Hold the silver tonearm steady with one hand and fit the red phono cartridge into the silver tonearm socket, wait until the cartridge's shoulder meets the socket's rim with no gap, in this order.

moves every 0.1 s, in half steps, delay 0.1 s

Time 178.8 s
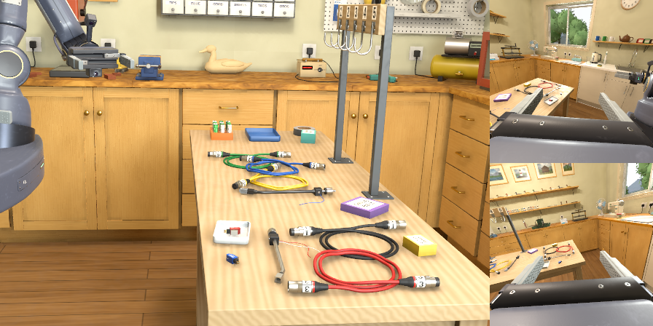C513 R405545482600507494494508400110e360464488 L422531605550507414414500450110e353460659

hold
B503502500
B510507500
R501500502 L501500502 B519513500
B529519500
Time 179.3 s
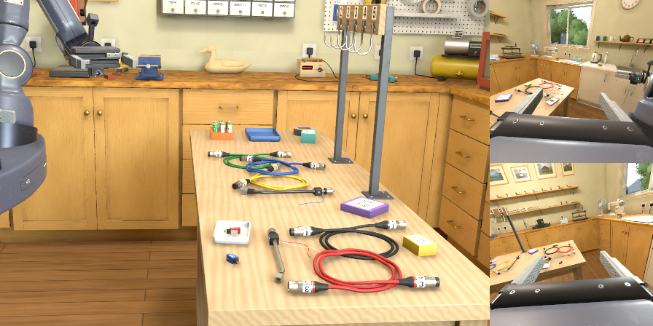C513 R407545484600507494494508401110e362464490 L424531607550507414414500450110e355460661

B537525499
B544530499
B549533499
B552535500
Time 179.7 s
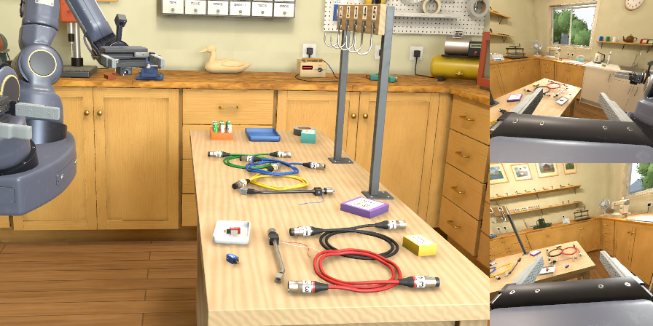C513 R424545497600507494494508401110e376464501 L440531620550507414413500450110e369460672

B554536500
R501498502 B553535499
B552534499
B548532500
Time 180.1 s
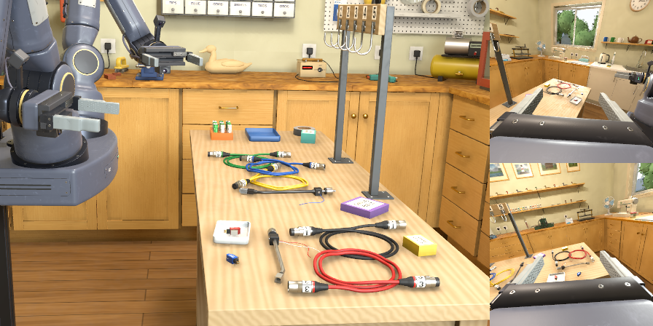C513 R446545514600507494493508401110e398464518 L463531637550507414413500450110e391460689

B542529500
B534523499
B526517499
B516511500
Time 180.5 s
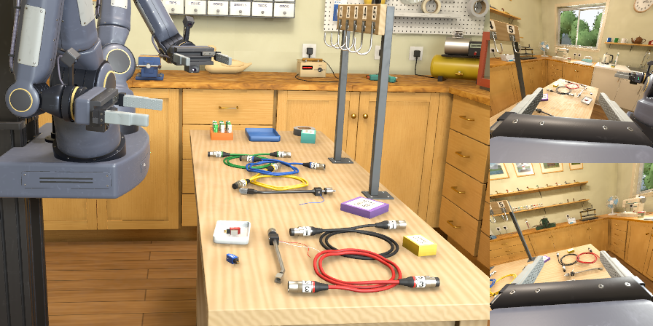C513 R462545527600507494493508401110e416464532 L479531650550507413413500450110e409460703

hold
hold
hold
hold
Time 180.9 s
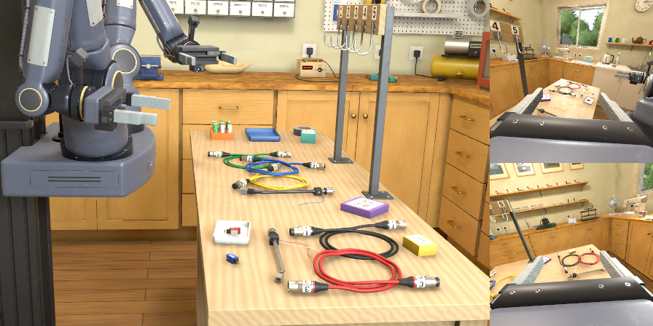C513 R464545529600507494493508401110e419464535 L481531651550507413413500450110e413460706

hold
hold
hold
R510502503499500502460
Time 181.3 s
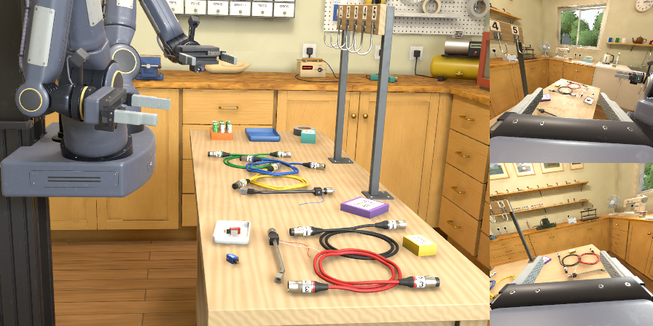C513 R464545529600507494493508401110e419464535 L481531651550507413413500450110e413460706

R523506508498498506460
R536516512498496516460
R543528515498494524500
R545534516496494530460
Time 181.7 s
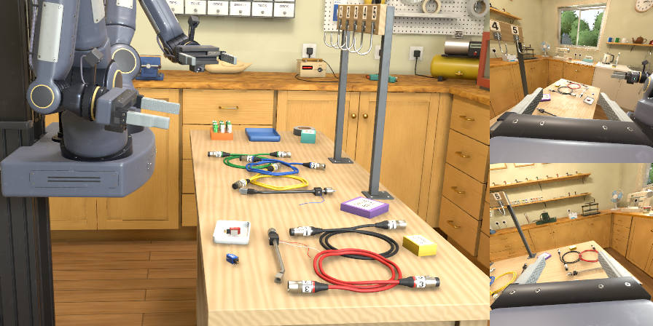C513 R470547530599515496495506400096e421462539 L481531651550507413413500450110e413460706

R542538515495494534460
R536540513495492536460
R530540512497492536468
R530540510497492536500
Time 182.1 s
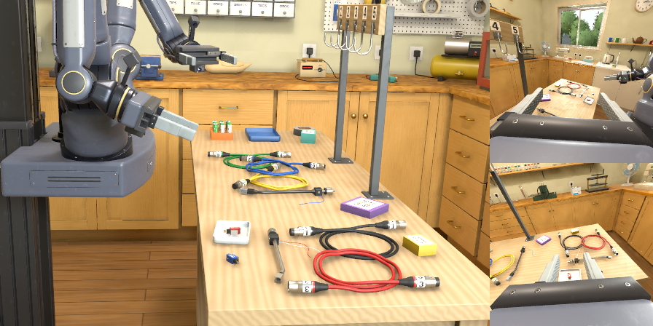C513 R479556533592539501500503400038e421458550 L481531651550507414413500450110e413460706

R528540511495494534500
R526542511495494534500
R526546511495492534500
R525546509495492534500
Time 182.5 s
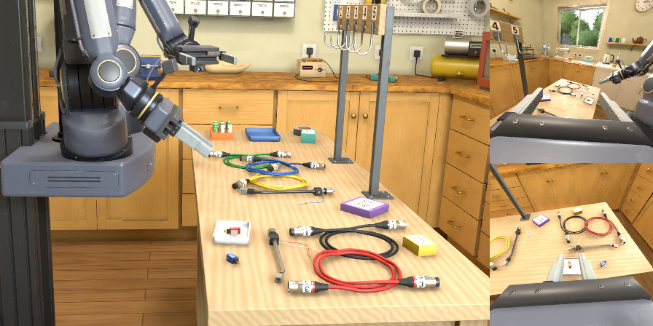C513 R486565536579562504505501400028e419457554 L481531652550507413413500450110e413460706

R522546510495492534500
R522548510495492534500
R522552510495492534500
R519544507497494528500
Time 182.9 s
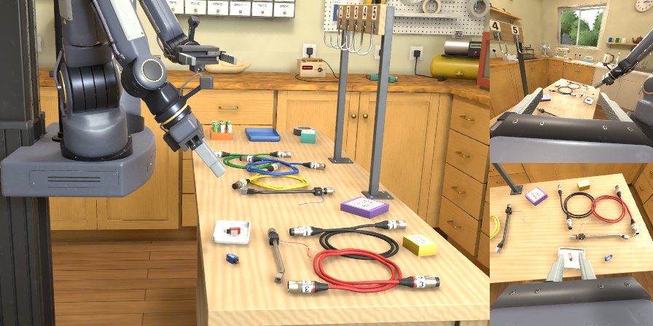C513 R492576538560580507511500401028e421459545 L481531651550507413413500450110e413460706

R515536504497496520500
R514530504498498516500
R513532505498498514500
R513540505498498514500
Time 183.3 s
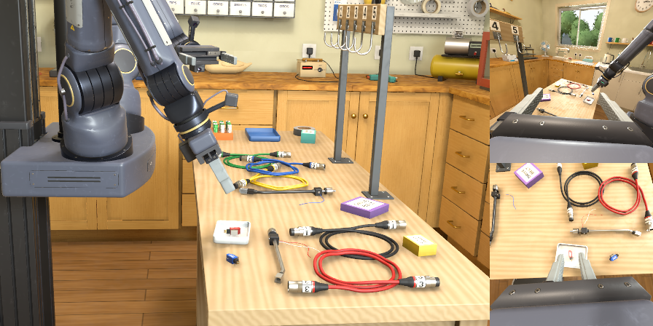C513 R496584539547588507515500401028e430463537 L481531651550507414413500450110e413460706

R513546505499498512500
R509538504498498506500
R506526502
R500510500
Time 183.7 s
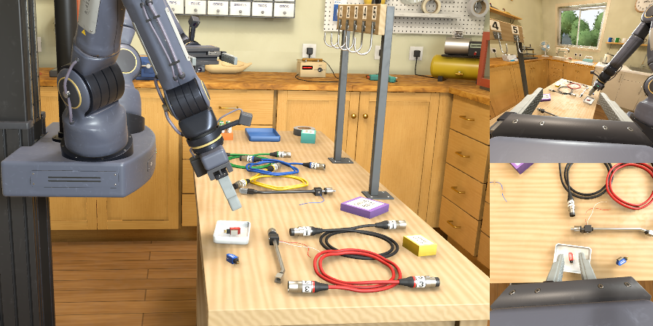C513 R498593540541591507516500401028e442468534 L482531651550507413413500450110e413460706

hold
hold
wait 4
R498500501
hold
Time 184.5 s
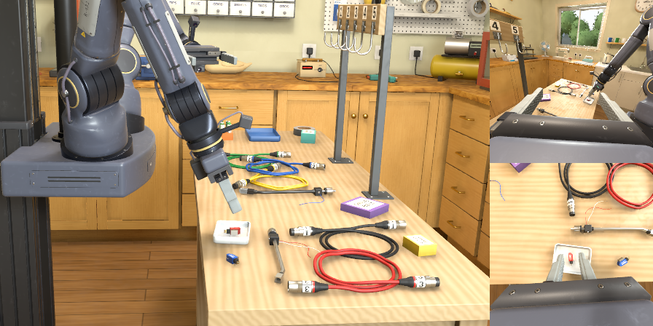C513 R498594540541591507516500401028e442470531 L481531651550507413413500450110e413460706

hold
hold
R499510502499500502500
R501524502
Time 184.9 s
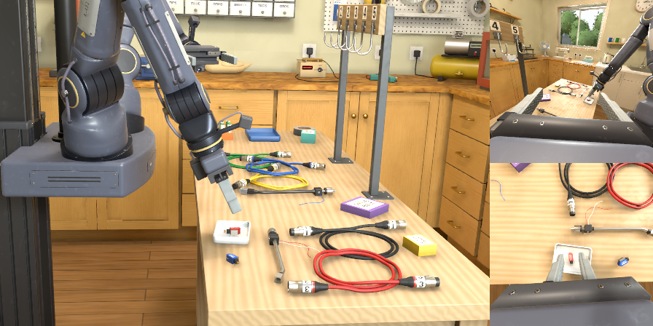C513 R498594540541591507516500401028e442470531 L481531651550507413413500450110e413460706

R504536501
R504538501
R501534502
R499528502
